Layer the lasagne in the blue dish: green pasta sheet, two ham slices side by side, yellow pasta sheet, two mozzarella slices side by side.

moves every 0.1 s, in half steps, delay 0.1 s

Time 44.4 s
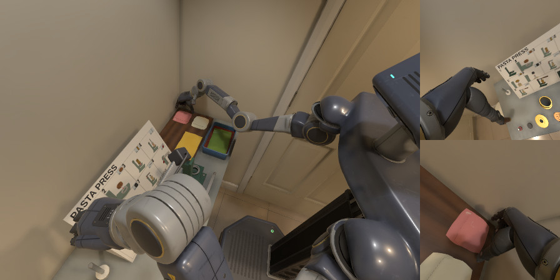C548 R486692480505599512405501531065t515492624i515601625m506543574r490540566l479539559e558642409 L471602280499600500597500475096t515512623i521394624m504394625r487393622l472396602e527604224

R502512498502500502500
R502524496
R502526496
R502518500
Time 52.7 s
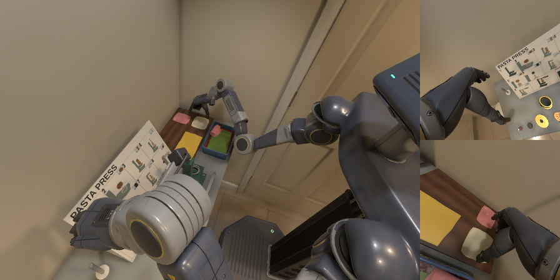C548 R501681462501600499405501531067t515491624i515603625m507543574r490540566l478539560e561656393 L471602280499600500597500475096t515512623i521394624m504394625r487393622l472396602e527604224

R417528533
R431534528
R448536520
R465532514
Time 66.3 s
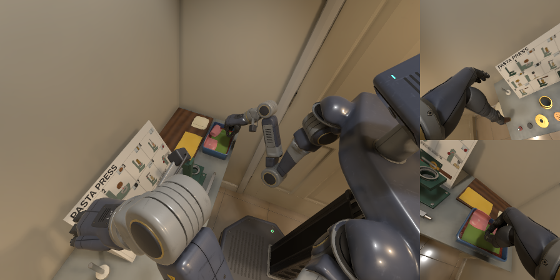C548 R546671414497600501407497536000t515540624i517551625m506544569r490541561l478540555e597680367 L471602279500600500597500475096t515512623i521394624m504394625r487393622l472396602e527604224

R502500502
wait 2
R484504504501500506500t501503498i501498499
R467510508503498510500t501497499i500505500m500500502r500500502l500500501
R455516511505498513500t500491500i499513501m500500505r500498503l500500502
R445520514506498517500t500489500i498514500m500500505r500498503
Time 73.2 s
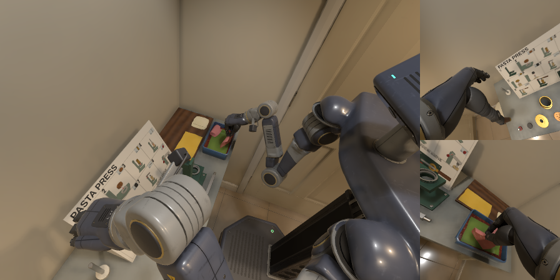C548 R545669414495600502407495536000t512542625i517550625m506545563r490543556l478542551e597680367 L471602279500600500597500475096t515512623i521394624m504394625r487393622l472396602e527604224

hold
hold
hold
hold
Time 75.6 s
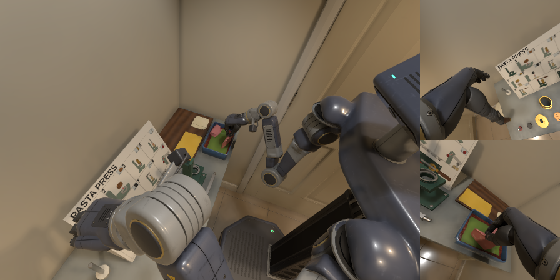C548 R545669414495600502407495536000t512542625i517550625m506545563r490543556l478542551e597680367 L471602279500600500597500475096t515512623i521394624m504394625r487393622l472396602e527604224

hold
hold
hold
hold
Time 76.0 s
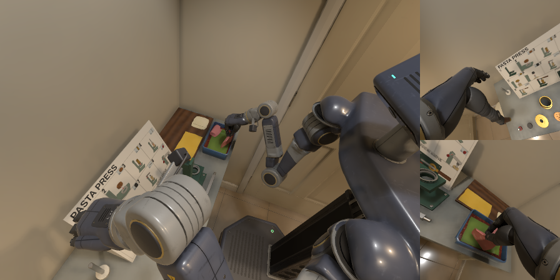C548 R545669414495600502407495536000t512542625i517550625m506545563r490543556l478542551e597680367 L471602279500600500597500475096t515512623i521394624m504394625r487393622l472396602e527604224

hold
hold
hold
R507500491500490500500
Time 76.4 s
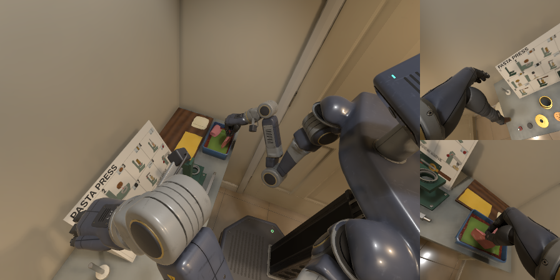C548 R545669414495600502407495536000t512542625i517550625m506545563r490543556l478542551e597680367 L471602279500600500597500475096t515512623i521394624m504394625r487393622l472396602e527604224

R510502483500482500500
R510504483500482500500
R509510487500486498500
R503514494498492496500
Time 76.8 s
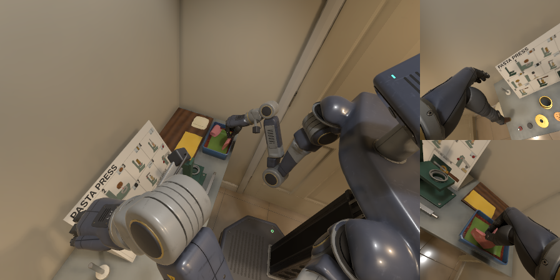C548 R546670411496600502403495525000t512542625i517550625m506545563r490543556l478542551e600681367 L471602279500600500597500475096t515512623i521394624m504394625r487393622l472396602e527604224

R496516500498496496500
R487518505
R479520510500500498500
R471522515500500496500
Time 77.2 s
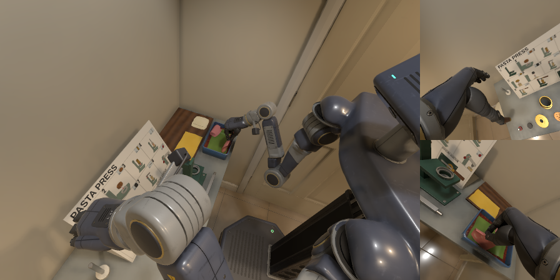C548 R545674411498600501403498523000t512542625i517550625m506545563r490543556l478542551e601681367 L471602279500600500597500475096t515512623i521394624m504394625r487393622l472396602e527604224

R466526520500502498500
R462534522500504500500
R462540522500506500500
R462542520500506500500
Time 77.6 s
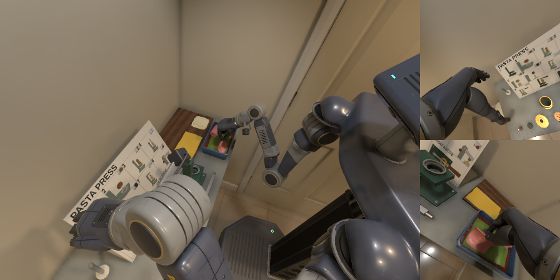C548 R536681415500600500403500525000t512542625i517550625m506545563r490543556l478542551e598680367 L471602279500600500597500475096t515512623i521394624m504394625r487393622l472396602e527604224

R464542520500506500500
R470536517500506502500
R477530515
R487520509502504500500
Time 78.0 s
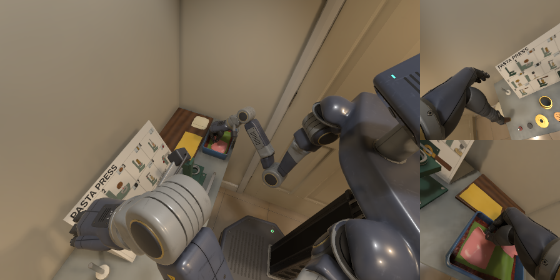C548 R529690419500600500404500529000t512542625i517550625m506545563r490543556l478542551e598680367 L471602279500600500597500475096t515512623i521394624m504394625r487393622l472396602e527604224

R493512507500504500500
R496506502
hold
hold
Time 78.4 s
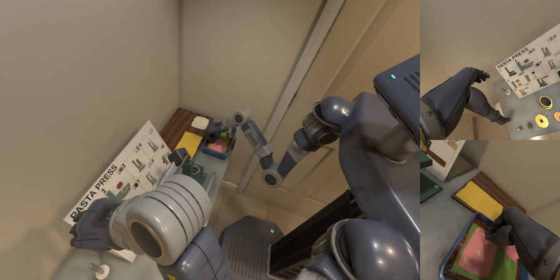C548 R527693420500600500405500530000t512542625i517550625m506545563r490543556l478542551e597680367 L471602279500600500597500475096t515512623i521394624m504394625r487393622l472396602e527604224

hold
R500498502t504511496i501490496m500500501r500500501
R500496502t504497499i500505500m500499505r500499504l500499501
R500492502t503482500i498521501m500501507r500498508l500499504
R500486502t503476500i498525501m500499509r500499505l501498505
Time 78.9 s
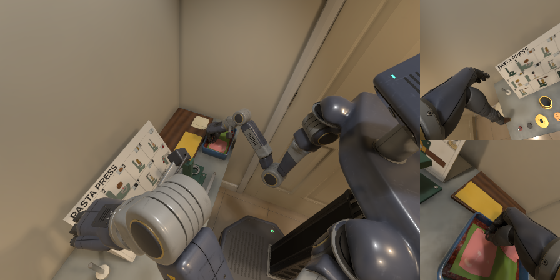C548 R526692420500600500405500530000t512540624i517552625m506544566r490542558l478541552e596680367 L471602279500600500597500475096t515512623i521394624m504394625r487393622l472396602e527604224

R502476500t502479499i499522499m500498505
R504468502502500502500t500490499m500499504r500500502l500500502
R511464509503500508500t500497500i499511500l500500502e484496498
R520464522503502514500i500504500r500500502
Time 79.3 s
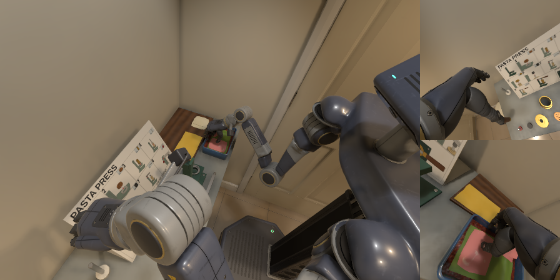C548 R527686421499600501405499530028t515517624i515577625m506543573r490541563l478540556e593679367 L471602279499600500597500475096t515512623i521394624m504394625r487393622l472396602e527604224

R535468543506502519500i500499500r500500502l500500502
R545474560509502523500i500497500
R545488566509502525500r500499501l500500501
R539498562507502523500
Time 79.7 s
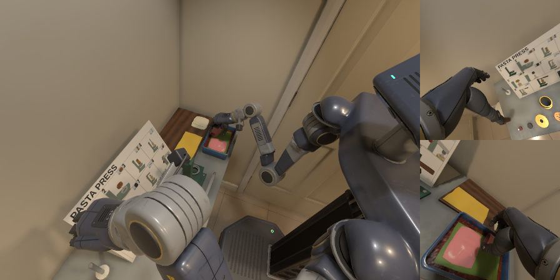C548 R533680431483598506407482531028t515517625i515577625m506544574r490541565l478540559e596680369 L471602279500600500597500475096t515512623i521394624m504394625r487393622l472396602e527604224

R529502547506502517500
R522502532505500512500l501499501
R512500515503500506500
hold
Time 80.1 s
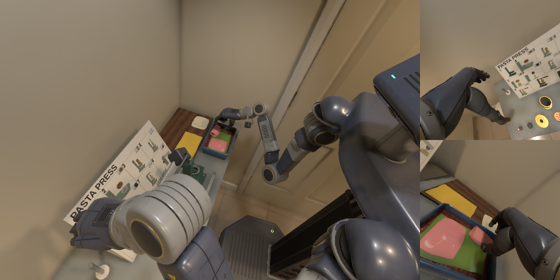C548 R539680441472595510410470531028t515517625i515577625m506544574r490540566l479539559e598681370 L471602280500600500597500475096t515512623i521394624m504394625r487393622l472396602e527604224

R502500500
hold
R500500498502500500500t500505500i500497501
R487502491512504495500i500491501
R476504482525508491500t500505500i500495500
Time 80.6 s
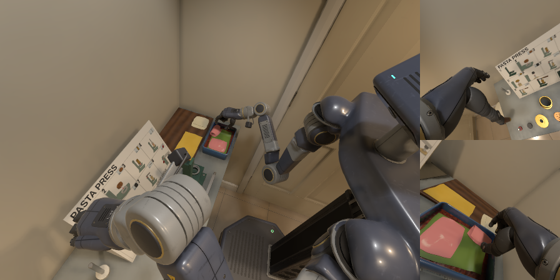C548 R538681440473595512410470531025t515519625i515575626m506544574r490540566l479539560e601681369 L471602280500600500597500475096t515512623i521394624m504394625r487393622l472396602e527604224

R469504477531510491500t500505500i500494500
R469502477531512491500t500505500
R468502479531512489500t500503499i500494499l500500499
R468504479533510488500t500502500i500499500l500501500
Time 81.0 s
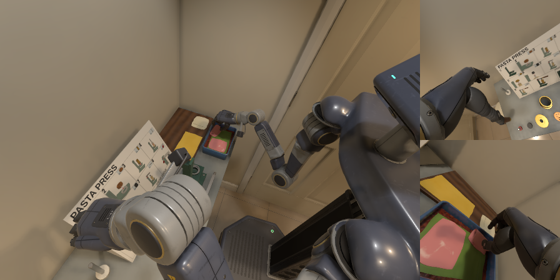C548 R532681437482592535410471532015t515525625i515568626m507544574r490540566l479539560e613682368 L471602279499600500597500475096t515512623i521394624m504394625r487393622l472396602e527604224

R468508479533510490500
R468510479531510491500
R470516479531510489500
R474522483531510489500l500499500
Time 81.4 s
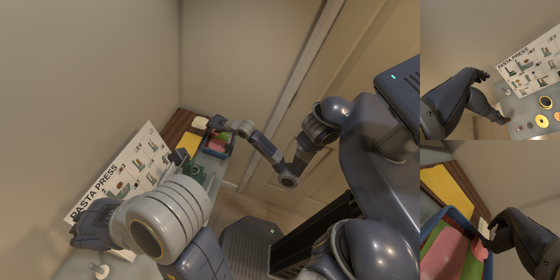C548 R524683433493582557410471531014t515527625i515567626m507544574r490540566l479540560e616682369 L471602279500600500597500475096t515512623i521394624m504394625r487393622l472396602e527604224

R483532492527508491500
R494538503521506494500
R503532510512504497500
R505520512
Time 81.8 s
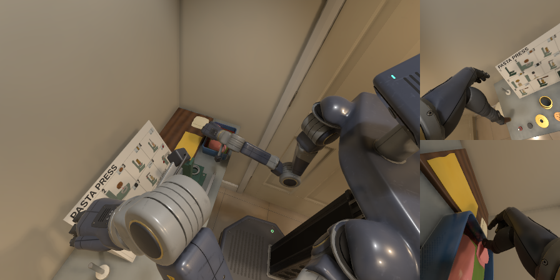C548 R521690432501570571409471531014t515526625i515567626m507544574r490540566l479539560e618682370 L471602279500600500597500475096t515512623i521394624m504394625r487393622l472396602e527604224

hold
R504502504
hold
hold
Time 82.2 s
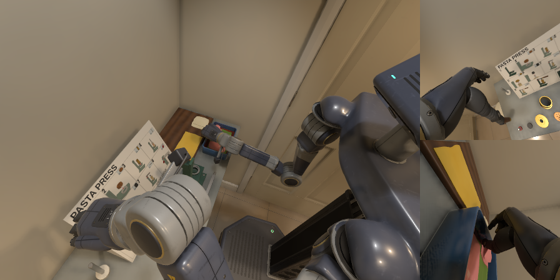C548 R522692433501570571410471531014t515526625i515567626m507544574r490540566l479539560e618682371 L471602279500600500597500475096t515512623i521394624m504394625r487393622l472396602e527604224

R505500510
R506500515
R506500517
R508498515
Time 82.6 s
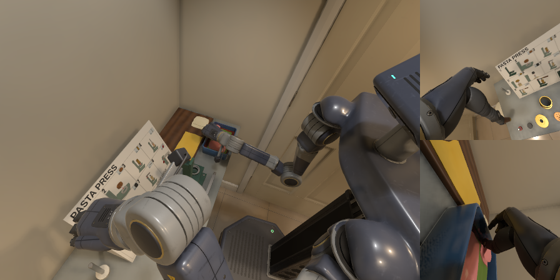C548 R522692435502570571410471531014t515526625i515567626m507544574r490540566l479539560e618682371 L471602279500600500597500475096t515512623i521394624m504394625r487393622l472396602e527604224

R509494513
R509490511
R507486507
R505484508
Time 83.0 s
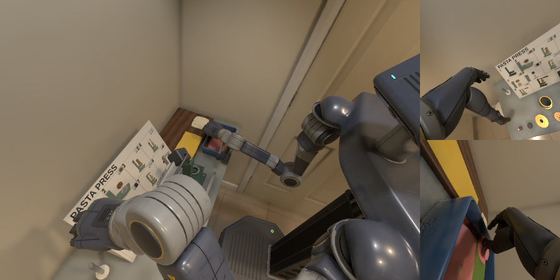C548 R524690438501570571410471531014t515526625i515567626m507544574r490540566l479539560e618682370 L471602279500600500597500475096t515512623i521394624m504394625r487393622l472396602e527604224

R505484508
R503484508
R501484508
R501486508
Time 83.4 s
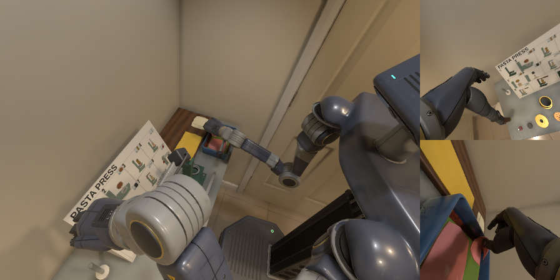C548 R524687440502570571410471531014t515526625i515567626m507544574r490540566l479539560e616682369 L471602279500600500597500475096t515512623i521394624m504394625r487393622l472396602e527604224

R500490504
R502496502
hold
hold
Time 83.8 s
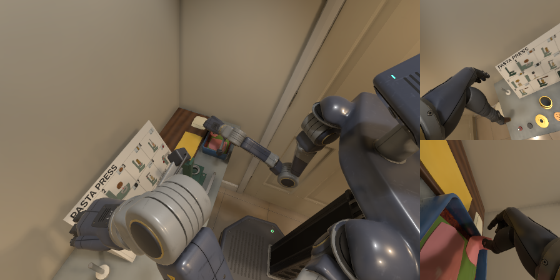C548 R524685440502570571410471531014t515526625i515567626m507544574r490540566l479539560e615682369 L471602279500600500597500475096t515512623i521394624m504394625r487393622l472396602e527604224

hold
hold
hold
hold
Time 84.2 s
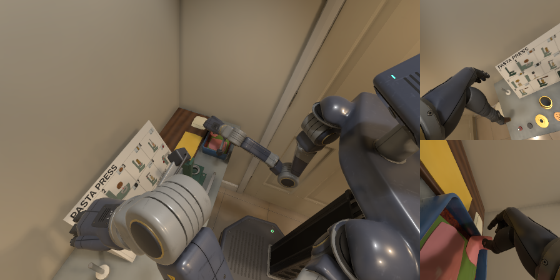C548 R524685440502570571410471531014t515526625i515567626m507544574r490540566l479539560e615682369 L471602279500600500597500475096t515512623i521394624m504394625r487393622l472396602e527604224

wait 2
R507500507488496505500
R509498513479494508500
R512498517473492509500
R512498517471490509500
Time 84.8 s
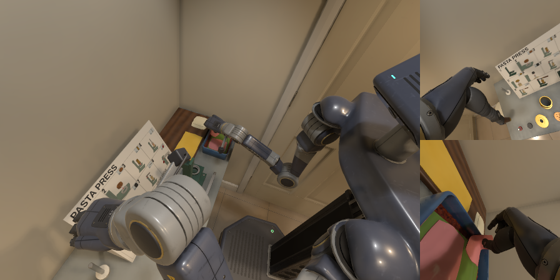C548 R525686442497577564410470531014t515526625i515567626m507544574r490540566l479539560e614682369 L471602279500600500597500475096t515512623i521394624m504394625r487393622l472396602e527604224

R512496517473490511500
R512498515473490511500
R512498515471492509500
R512500517471492509500e445494496
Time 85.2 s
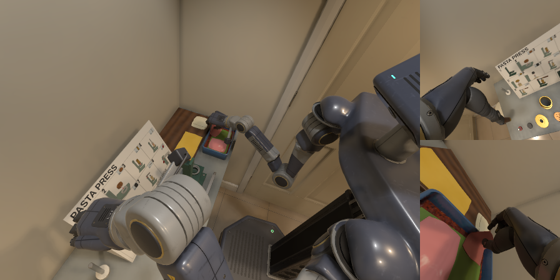C548 R527686444487588545410470531014t515526625i515567626m507544574r490540566l479539560e607682368 L471602279500600500597500475096t515512623i521394624m504394625r487393622l472396602e527604224

R512500517473490511500
R510500515473490511500
R512500517473492509500
R510498515475492509500
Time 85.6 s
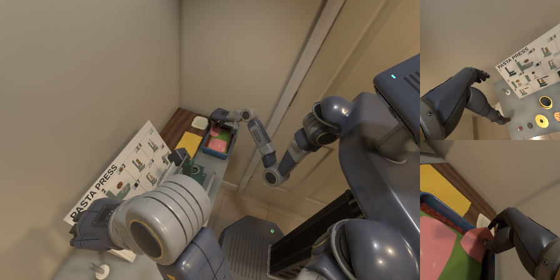C548 R528686447477594524410470531014t515526625i515567626m507544574r490540566l479539560e595680370 L471602279499600500597500475096t515512623i521394624m504394625r487393622l472396602e527604224

R507498509485494506500
hold
hold
hold
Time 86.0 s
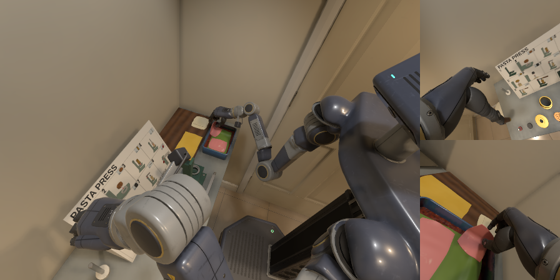C548 R529686448473595515410470531014t515526625i515567626m507544574r490540566l479539560e591679372 L471602280500600500597500475096t515512623i521394624m504394625r487393622l472396602e527604224

hold
Rt500505500i500494500
Rt500506500i500493500
Rt500506500i501492500
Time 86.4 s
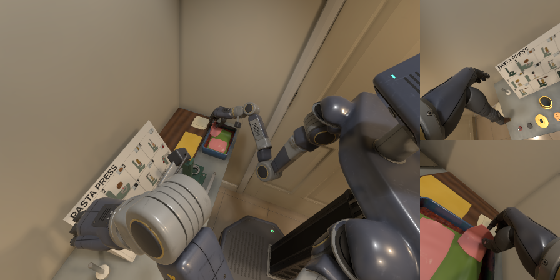C548 R529686448473595515410470531008t515530625i515563626m507544574r490540566l479539560e591679371 L471602280500600500597500475096t515512623i521394624m504394625r487393622l472396602e527604224

Rt500505500i501492500
Rt500505500i501493500
Rt500505499i501492499
Rt500506500i501493499
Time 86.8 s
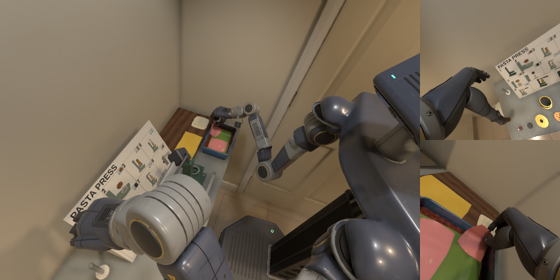C548 R529686448474595515410470531000t515536625i516555626m507544574r490540566l479539560e591679371 L471602279500600500597500475096t515512623i521394624m504394625r487393622l472396602e527604224

Ri501494499
Rt500505500i501494498
Rt500508499
Rt500507499i500498499
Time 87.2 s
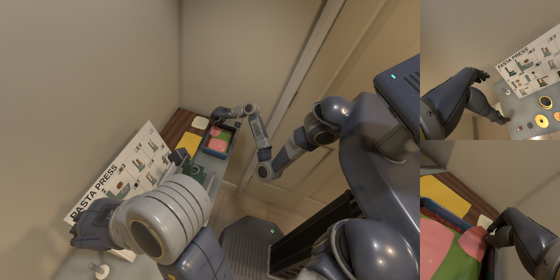C548 R529686448474595515410470531000t515538626i517552626m507544574r490540566l479539560e591679371 L471602279500600500597500475096t515512623i521394624m504394625r487393622l472396602e527604224

Rt500509497i501493498m500500499l500500499
Rt501512495i502488496m500500497r500500497l501500497
Rt501513495i502486495
Rm500500497r500500497l501501497
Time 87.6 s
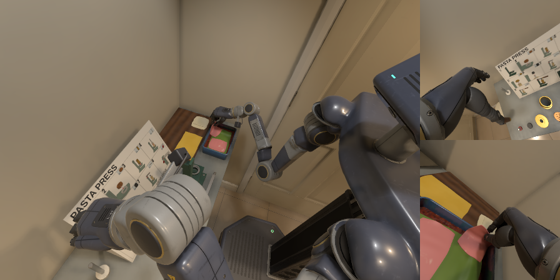C548 R529686448474595515410470531000t515539625i517552626m507544571r490540564l479539557e591679371 L471602279500600500597500475096t515512623i521394624m504394625r487393622l472396602e527604224

Rm500500497r500500497l501500497
Rm500500497r500500497l500500498
Rm500500497r500500497l500500498
R502498500m500500497r500500497l500500498
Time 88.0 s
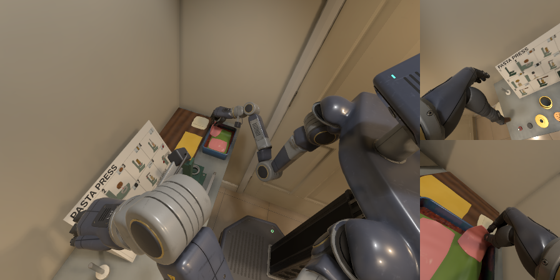C548 R529686448474595515410470531000t515539625i516552626m507544568r491540560l479539555e591679371 L471602279500600500597500475096t515512623i521394624m504394625r487393622l472396602e527604224

R504490500502502500500m500500497l500501498
R504478500506502497500m500500497r499501498l500501498
R508468497510502497500m500500497
R511458493514504497500m500501498l500501499
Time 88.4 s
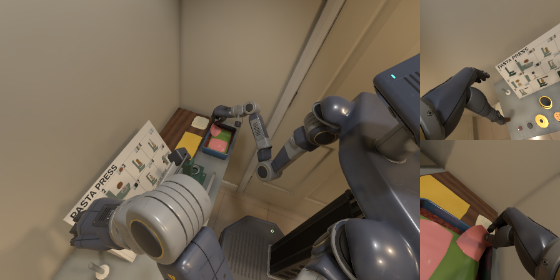C548 R530682448475595519410470531000t515539625i516552626m507544564r490540557l479540552e591679371 L471602280500600500597500475096t515512623i521394624m504394625r487393622l472396602e527604224

R517452486515506494500r500501499
R526450479517506494500l500501499
R541460469515504494500r500502499
R555474466512504495500
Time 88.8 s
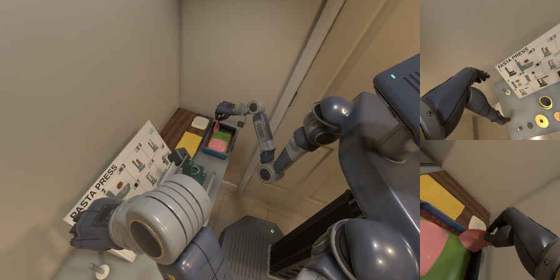C548 R536672444480593532410470531000t515539625i516552626m507545563r490542556l478541551e596680369 L471602279500600500597500475096t515512623i521394624m504394625r487393622l472396602e527604224

R559486468508504497500
R555496472506502497500
R548500477
R538500480502500500500
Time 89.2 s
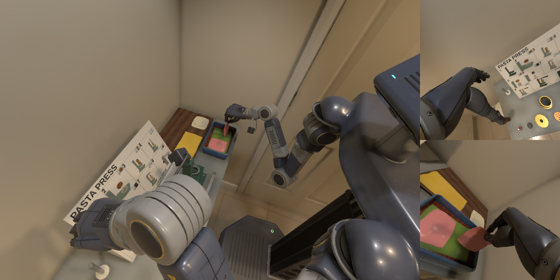C548 R546670438483591537410470531000t515539625i516552626m507545563r490543556l478541551e610682368 L471602279500600500597500475096t515512623i521394624m504394625r487393622l472396602e527604224

R529500485502500500500
R521502488
R512500495
hold
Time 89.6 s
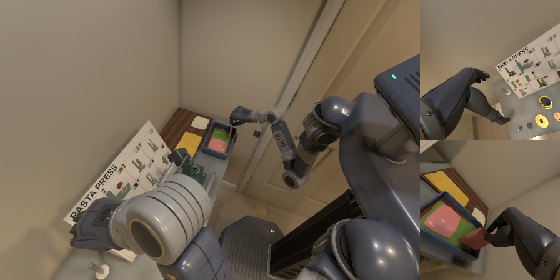C548 R552670435483591538409470530000t515539625i516552626m507545563r490543556l478541551e624681368 L471602279500600500597500475096t515512623i521394624m504394625r487393622l472396602e527604224

hold
hold
hold
hold
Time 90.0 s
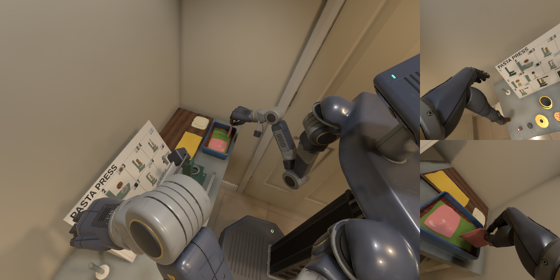C548 R552670435483591538409470530000t515539625i516552626m507545563r490543556l478541551e623681368 L471602279500600500597500475096t515512623i521394624m504394625r487393622l472396602e527604224

R502500500
hold
hold
hold
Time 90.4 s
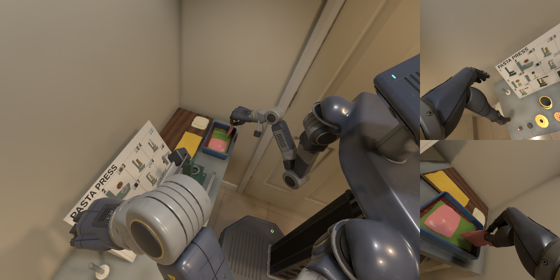C548 R552670435483591538409470531000t515539625i516552626m507545563r490543556l478541551e623681368 L471602279500600500597500475096t515512623i521394624m504394625r487393622l472396602e527604224

hold
hold
hold
hold
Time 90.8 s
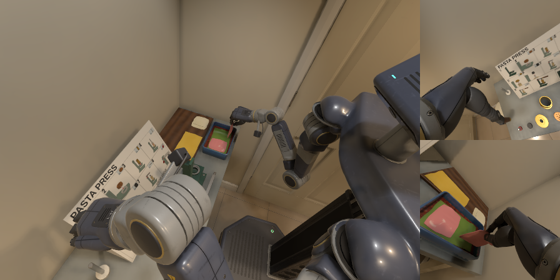C548 R552670435483591538409470530000t515539625i516552626m507545563r490543556l478541551e623681368 L471602279500600500597500475096t515512623i521394624m504394625r487393622l472396602e527604224

hold
hold
hold
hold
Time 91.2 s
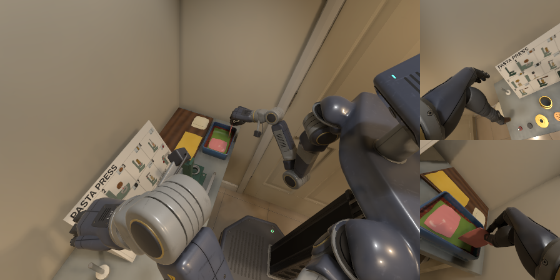C548 R552670435483591538409470530000t515539625i516552626m507545563r490543556l478541551e623681368 L471602279500600500597500475096t515512623i521394624m504394625r487393622l472396602e527604224

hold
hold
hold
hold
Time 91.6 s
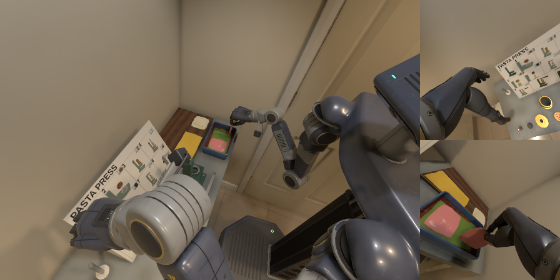C548 R552670435483591538409470530000t515539625i516552626m507545563r490543556l478541551e623681368 L471602279500600500597500475096t515512623i521394624m504394625r487393622l472396602e527604224

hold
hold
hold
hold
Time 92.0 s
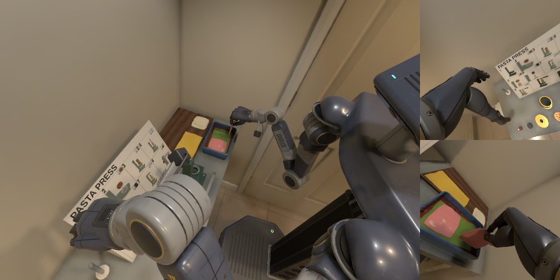C548 R552670435483591538409470530000t515539625i516552626m507545563r490543556l478541551e623681368 L471602279500600500597500475096t515512623i521394624m504394625r487393622l472396602e527604224

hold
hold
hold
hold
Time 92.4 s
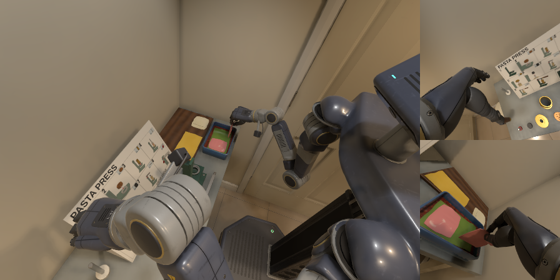C548 R552670435483591538409470530000t515539625i516552626m507545563r490543556l478541551e623681368 L471602279500600500597500475096t515512623i521394624m504394625r487393622l472396602e527604224

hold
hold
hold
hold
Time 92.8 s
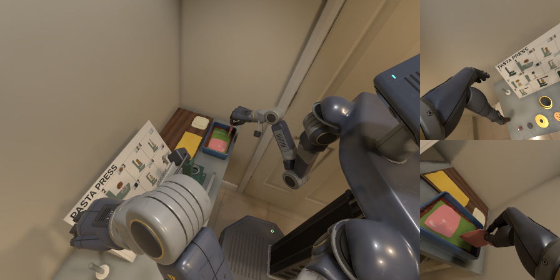C548 R552670435483591538409470530000t515539625i516552626m507545563r490543556l478541551e623681368 L471602279500600500597500475096t515512623i521394624m504394625r487393622l472396602e527604224

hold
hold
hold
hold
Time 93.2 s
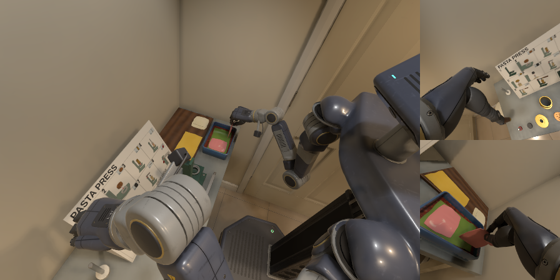C548 R552670435483591538409470530000t515539625i516552626m507545563r490543556l478541551e623681368 L471602279500600500597500475096t515512623i521394624m504394625r487393622l472396602e527604224

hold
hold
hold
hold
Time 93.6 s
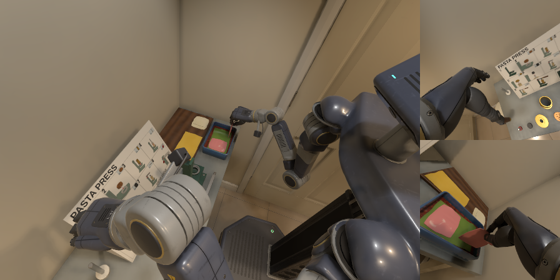C548 R552670435483591538409470530000t515539625i516552626m507545563r490543556l478541551e623681368 L471602279500600500597500475096t515512623i521394624m504394625r487393622l472396602e527604224

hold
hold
R510504495502502500500
R515510490
